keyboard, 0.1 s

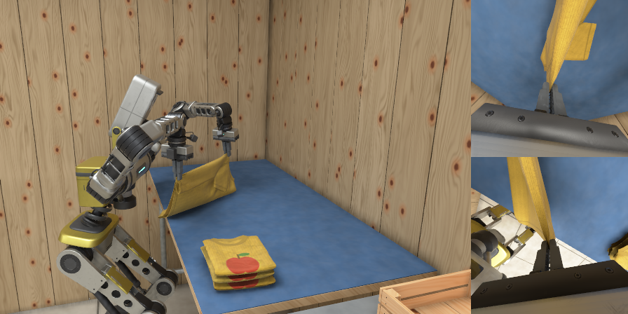R -210 428 1363, 0 100 0, 90 0 -45, 4. L -32 427 1717, 9 98 19, -89 0 45, 4. Base. Camera 611, 0 25 97, 100 -1 0

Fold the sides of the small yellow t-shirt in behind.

R> d1 s9 q2 L> a13 r1 s3 q2
